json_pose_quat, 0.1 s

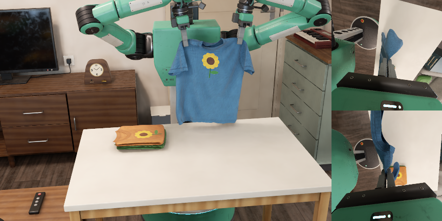R 367 -14 1191, -1 14 -99, 100 9 0, 4. L 345 216 1189, 1 -14 -99, 100 10 0, 3. Base. Camera 2009 -78 1586, -92 -2 -39, 0 100 -3
{"right": {"position": [0.367, -0.014, 1.191], "rotation": [0.050, -0.674, -0.735, -0.048], "gripper": 0.004}, "left": {"position": [0.345, 0.216, 1.189], "rotation": [0.052, 0.671, 0.738, -0.048], "gripper": 0.003}, "base": [0.000, 0.000, 0.000]}

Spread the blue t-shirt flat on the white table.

{"right": {"position": [0.389, -0.012, 1.179], "rotation": [0.043, -0.675, -0.735, -0.041], "gripper": 0.006}, "left": {"position": [0.368, 0.218, 1.176], "rotation": [0.044, 0.672, 0.738, -0.041], "gripper": 0.004}}
